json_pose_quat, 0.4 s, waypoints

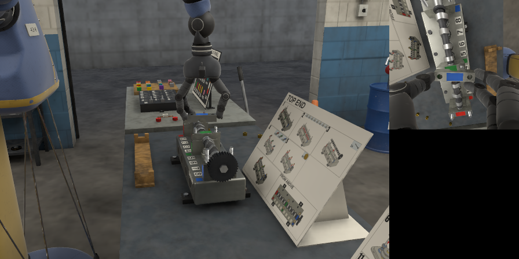R 700 -293 220, 0 2 -100, -98 19 0, 74, tips 0 -53 177, 15 54 178, -15 33 176. Base. Camera 561 -1335 513, 10 94 -31, 99 -11 -2
{"arm": {"position": [0.700, -0.293, 0.220], "rotation": [0.006, -0.636, 0.771, 0.005], "gripper": 0.074, "thumb": [0.000, -0.053, 0.177], "index": [0.015, 0.054, 0.178], "middle": [-0.015, 0.033, 0.176]}, "base": [0.000, 0.000, 0.000]}

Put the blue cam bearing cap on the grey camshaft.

{"arm": {"position": [0.710, -0.392, 0.220], "rotation": [0.003, -0.685, 0.729, 0.001], "gripper": 0.059, "thumb": [0.000, -0.042, 0.176], "index": [0.015, 0.038, 0.177], "middle": [-0.015, 0.035, 0.177]}}
